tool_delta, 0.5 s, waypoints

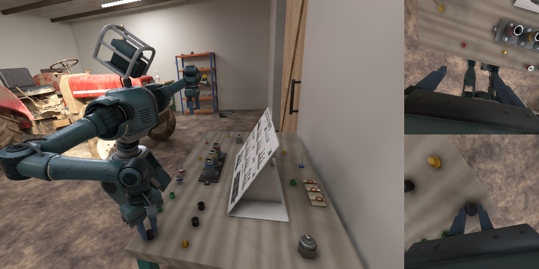R -203 469 450, 1 100 0, -64 0 -77, 28. L -65 260 1098, 0 100 0, -25 0 -97, 110. Base. Camera 495, -3 35 93, 100 9 0

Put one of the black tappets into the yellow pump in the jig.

R500497478500500500491 B500500500
